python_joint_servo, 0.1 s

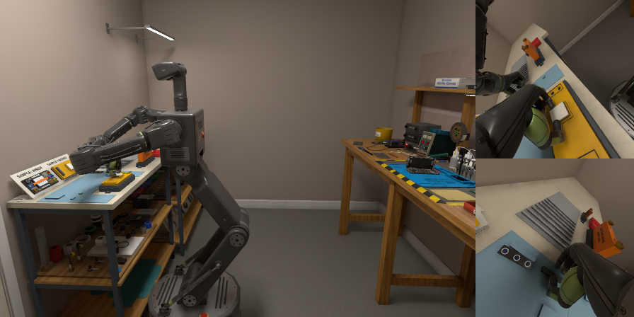R joints 96 25 -118 88 -102 97 -29, 507 -217 8, 0 0 -100, 4 -100 0, 7, tips 17 31 107, 18 63 108, 6 44 74, -10 40 66, -21 39 60. L joints 75 31 -83 108 89 -58 -20, 384 -17 47, 0 0 -100, 5 100 0, 15, tips 17 -26 107, 17 -66 108, 6 -45 63, -10 -43 56, -22 -42 51. Torso joints 429. Base. Camera -300 1425 518, 4 -97 -25, -100 -4 -1
right.servo_j([1.676, 0.430, -2.054, 1.532, -1.778, 1.697, -0.503])
right.gripper.move(0.007)
right.move_thumb(0.017, 0.031, 0.107)
right.move_index(0.018, 0.063, 0.108)
right.move_middle(0.006, 0.044, 0.074)
right.move_ring(-0.010, 0.040, 0.066)
right.move_little(-0.021, 0.039, 0.060)
left.servo_j([1.301, 0.544, -1.447, 1.890, 1.556, -1.010, -0.350])
left.gripper.move(0.015)
left.move_thumb(0.017, -0.026, 0.107)
left.move_index(0.017, -0.066, 0.108)
left.move_middle(0.006, -0.045, 0.063)
left.move_ring(-0.010, -0.043, 0.056)
left.move_little(-0.022, -0.042, 0.051)
torso.move(0.429)
base.move(0.000, 0.000, 0.000)

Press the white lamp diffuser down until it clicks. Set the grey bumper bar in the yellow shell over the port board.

right.move_index(0.017, 0.062, 0.107)
right.move_middle(0.006, 0.044, 0.075)
right.move_ring(-0.010, 0.040, 0.065)
left.servo_j([1.296, 0.543, -1.450, 1.888, 1.551, -1.006, -0.353])
left.gripper.move(0.000)
left.move_thumb(0.016, -0.031, 0.104)
left.move_index(0.018, -0.060, 0.106)
left.move_middle(0.006, -0.044, 0.063)
left.move_ring(-0.010, -0.043, 0.055)
left.move_little(-0.021, -0.041, 0.051)
